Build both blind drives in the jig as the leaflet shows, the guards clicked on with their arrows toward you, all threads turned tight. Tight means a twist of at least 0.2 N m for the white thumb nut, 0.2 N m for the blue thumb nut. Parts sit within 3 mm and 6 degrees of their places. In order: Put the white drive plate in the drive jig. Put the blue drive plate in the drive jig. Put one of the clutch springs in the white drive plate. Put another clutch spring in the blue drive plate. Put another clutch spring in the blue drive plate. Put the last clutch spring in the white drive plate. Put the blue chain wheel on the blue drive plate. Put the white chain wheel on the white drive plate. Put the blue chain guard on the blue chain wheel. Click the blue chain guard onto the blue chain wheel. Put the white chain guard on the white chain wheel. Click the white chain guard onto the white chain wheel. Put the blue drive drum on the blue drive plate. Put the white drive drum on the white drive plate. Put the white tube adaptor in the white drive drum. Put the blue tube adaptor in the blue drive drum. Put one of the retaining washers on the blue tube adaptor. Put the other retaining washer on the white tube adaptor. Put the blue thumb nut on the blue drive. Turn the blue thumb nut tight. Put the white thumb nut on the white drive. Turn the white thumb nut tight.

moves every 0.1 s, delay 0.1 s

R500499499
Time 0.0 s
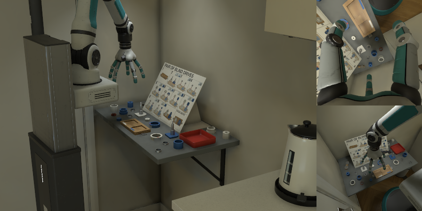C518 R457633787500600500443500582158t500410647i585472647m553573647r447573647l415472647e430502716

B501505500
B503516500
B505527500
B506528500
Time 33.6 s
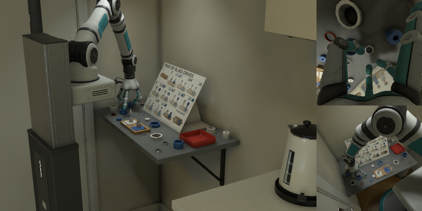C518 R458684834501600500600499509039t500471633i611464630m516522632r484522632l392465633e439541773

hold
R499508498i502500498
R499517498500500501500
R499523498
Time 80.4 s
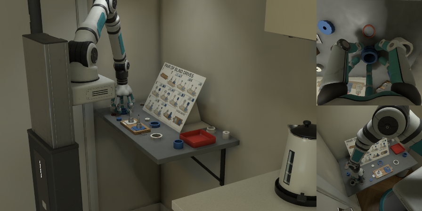C518 R448689824500600500541500591055t500465646i534489646m521528647r479529646l467489647e435539773

Ri495501500r503497500
Rt500505500i495501500m497496500r502496500l505501500
Rt500505500i495501500m497496500r502496500l505502500
Rt500505500i496502500m497496500r502496500l505502500
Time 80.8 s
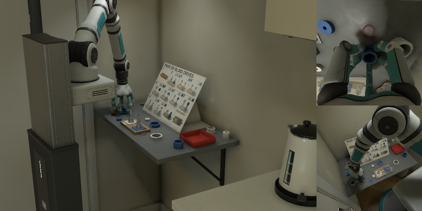C518 R448689824500600500541500591043t500471646i528491647m518524647r482524646l472491647e435539773

Rt500505500i495502500m497496500r503496500l505502500
Rt500505500i495502500m497496500l505502500
Rt500501499i499500499m499499499r501500499l502501499
Rt500504498i494502497m495494496r504495497l507502496
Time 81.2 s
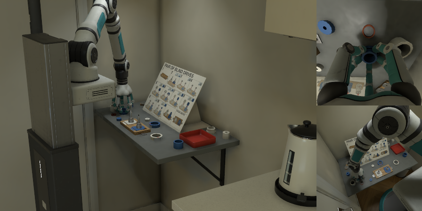C518 R448689824500600500541500591038t500474647i525492647m516522647r484523647l475492647e435538773

Rt500508496i488504494m492489493r508489494l513504493
Rt500511495i485505493m490486492r509487493l516505492
R500494499m490487493
R500487499
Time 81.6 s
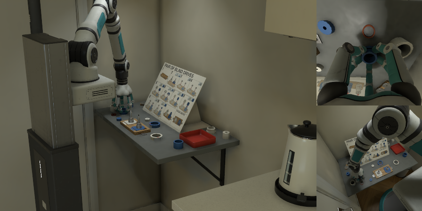C518 R448688824500600500541500591036t500475646i524492646m516521646r484521646l476492646e435538773

R502476493
R506465481
R512462467
R518469452500501500500
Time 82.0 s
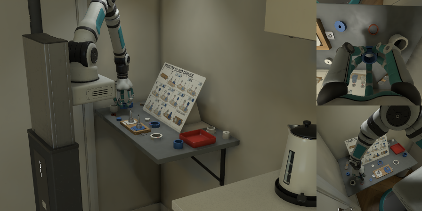C518 R452675814500600500541499591036t500475646i524492646m516521646r484521646l476492646e435527763

R521476444
R522480441
R522481440499501500500
R521481440
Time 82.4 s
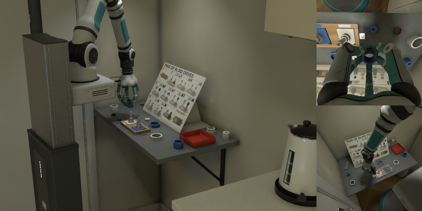C518 R461666789500600500543500590036t500475646i524492646m516521646r484521646l476492646e439515747

R521481441
R522481441
R522486442499501500500
R520495446
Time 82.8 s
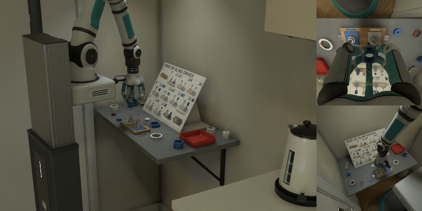C518 R470660764500600500543500590036t500475646i524492646m516521646r484521646l476492646e440506730

R515504459
R508510478
R503511492
R501507498
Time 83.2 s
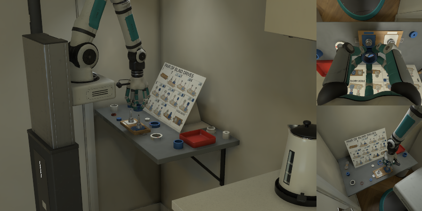C518 R473663756500600500543500590036t500475646i524492646m516521646r484521646l476492646e444507728

hold
hold
hold
hold
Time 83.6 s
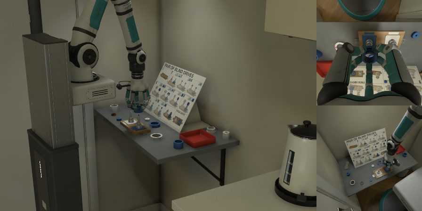C518 R473664756500600499543500590036t500475646i524492646m516521646r484521646l476492646e445507728

hold
hold
hold
hold
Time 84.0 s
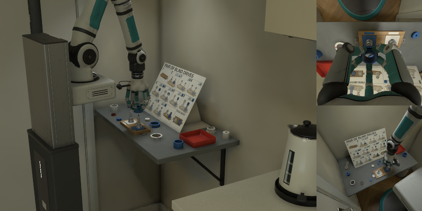C518 R473664756500600499543500590036t500475646i524492646m516521646r484521646l476492646e445507728

R501509498
R501520498
R501530498
R500533499
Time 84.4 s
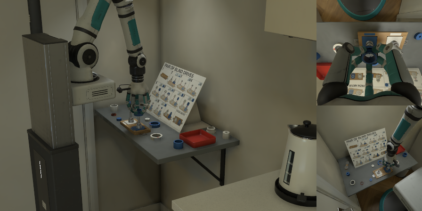C518 R473671756500600499543501590036t500475646i524492646m516521646r484521646l476492646e451512734

R500527499
R499519498
R500512498
R500510499
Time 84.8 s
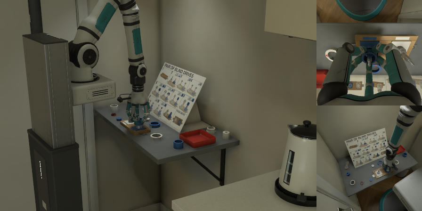C518 R473681756500600499543501590036t500475646i524492646m516521646r484521646l476492646e458519741

R500510499
R499510499
R499506498501500500500
R500502498
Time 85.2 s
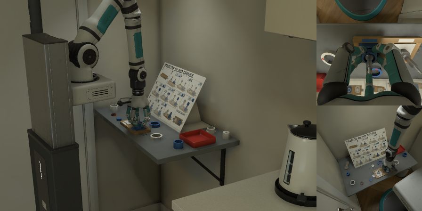C518 R473685756500600500543500590036t500475646i524492646m516521646r484521646l476492646e460522743

R500500498
hold
Rt500507497i489504495m492491495r506491496l511504495
Rt500503499i496501499m497497499r502497499l504501499
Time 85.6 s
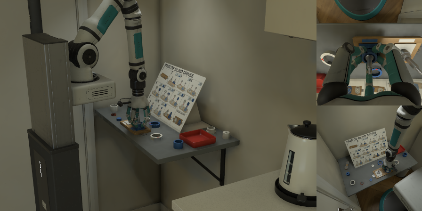C518 R473685756500600500543500590036t500475646i524492646m516521646r484521646l476492646e460522743

Rt500499500i501500500m501500500r500501500l499500500
Rm501500500
Rt500499500i501500500m501501500r500501500
Rt500499500i501500500r499500500l499500500
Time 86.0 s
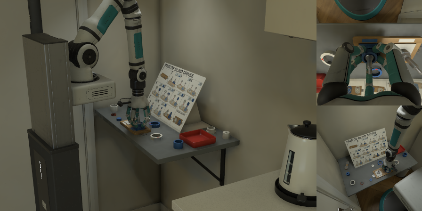C518 R473685756500600500543500590040t500473646i526492647m517523647r483523646l474492647e460522743

Rt500497500i503499500m501502500r498502500l497499500
Rt500493500i507497500m504506500r495506500l492497500
Rt500492500i508497500m504507500r495507500l492497500
Ri506498500m503505500r497505500l494498500
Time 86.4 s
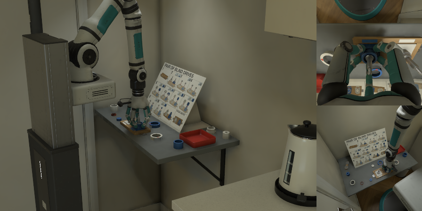C518 R473685756500600500543500590053t500466646i532489647m520528647r479528646l468489647e461522743

Rr499502500
hold
R500498499t500499500
R501494498
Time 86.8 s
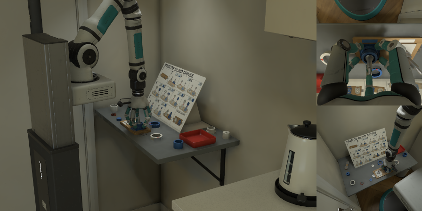C518 R473685756500600500543500590056t500465646i534489647m521529647r479529646l466489647e460522743

R502488497
R505479494
R508472492500499500500
R512469490500498500500
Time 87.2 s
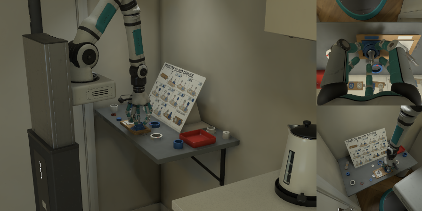C518 R475677754500600500543500590056t500464646i534489647m521529647r479529646l466489647e456516736

R518472489500497500500
R532480486500495500500
R546489483500493500500
R555495481500492500500
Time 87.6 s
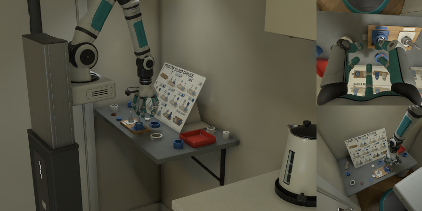C518 R488668748500600501536499593056t500464646i534489647m521529647r479529646l466489647e456512727

R558497480499491500500
R558500481499490500500
R558504482500490499500
R558506483500489499500
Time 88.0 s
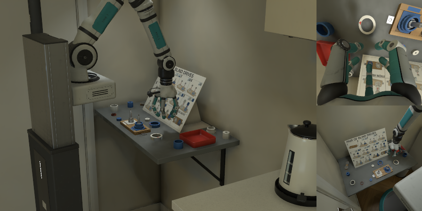C518 R513669741499600500523500597056t500464646i534489647m521529647r479529646l466489647e468517721

R559506484500489499500
R559508488500488499500
R558510493500488499500
R553511498499489499500
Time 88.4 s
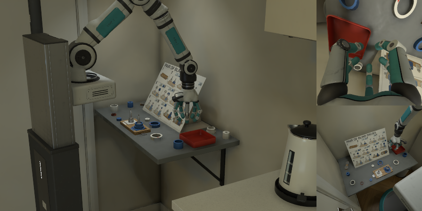C518 R539672736499600501505499600056t500464646i534489647m521529647r479529646l466489647e481528719

R547510504500490499500
R537509512500492499500
R528508519500495499500
R523508523500496499500
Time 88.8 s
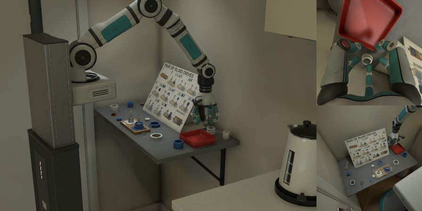C518 R556677740499600500493500600056t500464646i534489647m521529647r479529646l466489647e489540721

R520508523500497499500
R514507518500498499500
R508505511
R504503505501499500500
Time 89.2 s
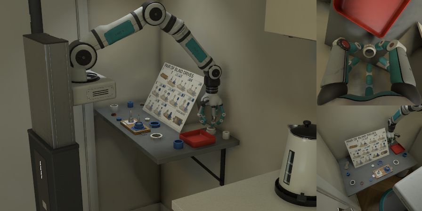C518 R563680748500600500490500599056t500464646i534489647m521529647r479529646l466489647e492547725

R502501502
hold
hold
hold
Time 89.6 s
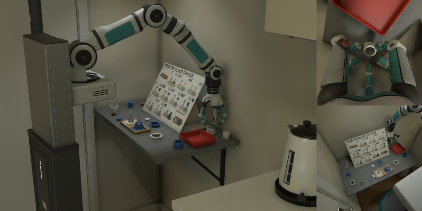C518 R563681749499600500489500599056t500464646i534489647m521529647r479529646l466489647e493548725

hold
hold
hold
hold
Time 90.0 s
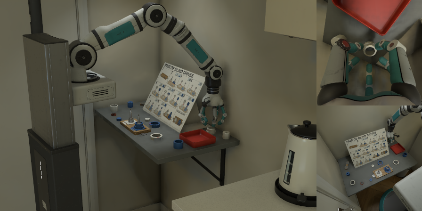C518 R563681749500600500489500599056t500464646i534489647m521529647r479529646l466489647e493548725

hold
hold
R499499500
hold
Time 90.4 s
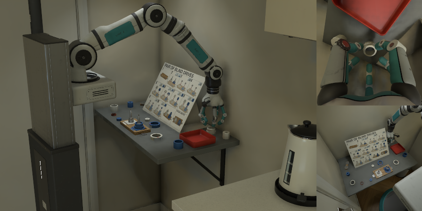C518 R563681749500600500489500599056t500464646i534489647m521529647r479529646l466489647e493548725

hold
hold
R498505500500502500500m499499500
R497510501500503500500t500506498i491503497m494492497r505493498l509503497
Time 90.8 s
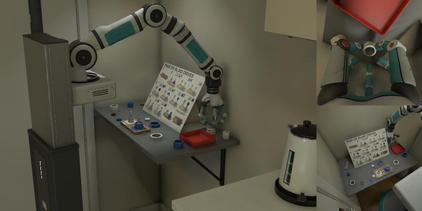C518 R563682749500600500490500600056t500464646i534489647m521529647r479529646l466489647e493548726

R498515501t500501500i499500500m499498500r500499500l501501500
R499516500500501499500t500504499i495502498m497495498r503496498l505502498
R499513499t500510496i486505494m492488494r509488494l514505494
R499508499t500499501i502500501m502502501r499501501l498499501
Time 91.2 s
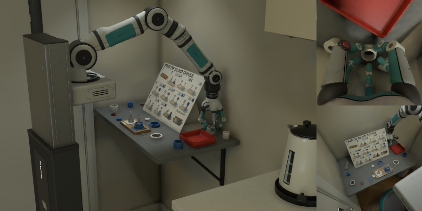C518 R563688749500600500492500600043t500469645i527491644m517522644r483524644l473491644e495552726

R500504499
Rt500493503i508497504m505508504r495507504l492497504
Rt500497501i504498502m502504502l496499502
Ri501499500m501502500l499500500
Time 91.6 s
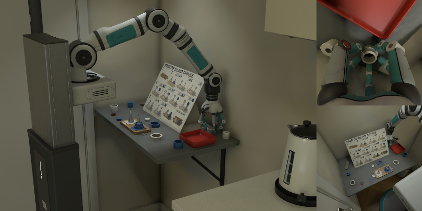C518 R563689749500600500492500600052t500465647i532489647m520528647r480528647l467489647e495554726

hold
Rt500504500i496502500m497496500r503496500l505501500
R499499500t500506500i495502500m497496500r504495500l505501500
Rm497496500
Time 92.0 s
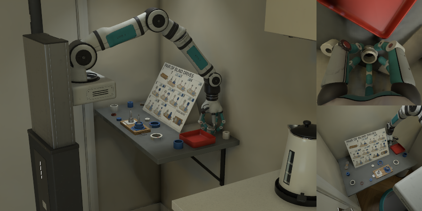C518 R563689749500600500492500600047t500468647i530490647m519526647r481525647l470490647e495553726

Rt500506500i495502500m496495500r504495500l505502500
Rt500506500i495502500m497495500r504495500l505502500
Rt500506500i495501500m497495500r504495500l505502500
Rt500502499i498500499m499498499r502497499l502501499
